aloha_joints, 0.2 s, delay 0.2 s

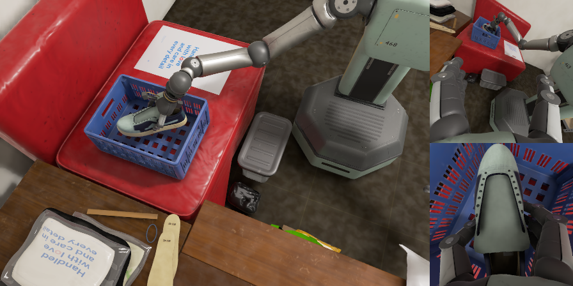R joints 24 41 31 69 -38 -76 148, 545 -773 557, 28 -48 -83, -86 -50 0, 65, tips 0 -44 145, 23 41 147, 0 39 147, -23 36 146. L joints 58 57 -40 99 -69 49 160, 504 137 796, -14 -95 -27, -93 3 38, 126, tips 0 76 145, 23 -74 147, 0 -74 147, -23 -74 147. Torso joints 379. Camera 1028 -255 1596, -40 -22 -89, -39 92 -5
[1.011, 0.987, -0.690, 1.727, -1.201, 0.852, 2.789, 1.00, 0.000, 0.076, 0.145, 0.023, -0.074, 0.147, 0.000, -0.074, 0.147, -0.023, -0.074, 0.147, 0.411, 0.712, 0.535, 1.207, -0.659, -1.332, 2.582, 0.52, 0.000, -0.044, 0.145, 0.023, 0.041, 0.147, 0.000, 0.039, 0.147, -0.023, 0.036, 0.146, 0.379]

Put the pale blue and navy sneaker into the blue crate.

[1.010, 0.988, -0.690, 1.727, -1.201, 0.853, 2.789, 1.00, 0.000, 0.076, 0.145, 0.023, -0.074, 0.147, 0.000, -0.074, 0.147, -0.023, -0.074, 0.147, 0.330, 0.720, 0.422, 1.118, -0.519, -1.166, 2.579, 0.40, 0.000, -0.019, 0.140, 0.023, 0.027, 0.144, 0.000, 0.025, 0.145, -0.023, 0.021, 0.143, 0.379]
